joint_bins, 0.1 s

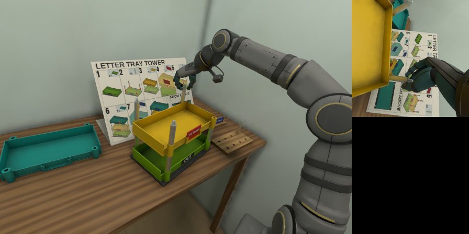R joints 68 15 58 75 -1 56 -61, 537 -147 211, 24 -41 -88, 81 58 -5, 14, tips 11 25 105, 19 52 104, 2 51 103. Torso joints 326. Camera 172 360 450, 52 -68 -51, -75 -66 12

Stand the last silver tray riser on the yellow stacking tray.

119 133 125 111 122 140 132 79 128 129 128 129 128 128 129 129 129 128
